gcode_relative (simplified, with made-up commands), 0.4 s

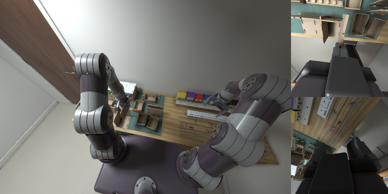R 431 -369 365, -1 0 -100, -73 -69 0, 94. L 360 259 300, 2 1 -100, -10 -100 -1, 5. Base. Camera 14 14 966, 58 12 -81, 20 -98 0

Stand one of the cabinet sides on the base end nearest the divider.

T1 G91 G1 X-0.1 Y0.5 Z0.2
T2 G91 G1 X-8.6 Y6.9 Z-1.7 A-0.2 B0.1 C3.3 S0.4
